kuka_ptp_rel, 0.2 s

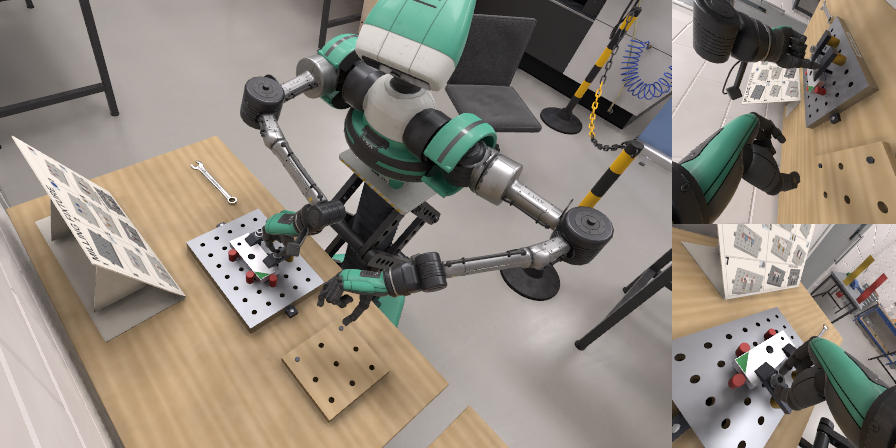R joints 99 -3 -101 83 79 -114 151, 430 48 93, -3 -1 -100, 37 -93 0, 7, tips 11 31 124, 16 62 125, 7 45 63, -10 43 56, -22 42 51. L joints 76 99 -80 129 104 -24 -58, 452 278 150, 57 2 -82, -35 91 -22, 32, tips 15 -14 124, 15 -79 125, 6 -44 74, -10 -40 66, -21 -39 60. Torso joints 274. Base. Camera 850 564 970, -51 -43 -75, -75 64 14

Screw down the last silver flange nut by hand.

R: PTP_REL {A1 1.48, A2 4.82, A3 -0.63, A4 9.57, A5 -7.09, A6 6.00, A7 -12.91}
R: GRIP(11.5)
R: SET_thumb({thumb_x 0.4, thumb_y -4.1, thumb_z 0.1})
R: SET_index({index_x 0.0, index_y 4.4, index_z 0.2})
R: SET_middle({middle_x 0.0, middle_y -0.5, middle_z 1.6})
R: SET_ring({ring_x -0.8, ring_y 0.2, ring_z 1.2})
L: PTP_REL {A1 -0.02, A2 -0.18, A3 0.06, A4 -0.08, A5 -0.24, A6 -0.07, A7 0.26}
L: GRIP(32.1)
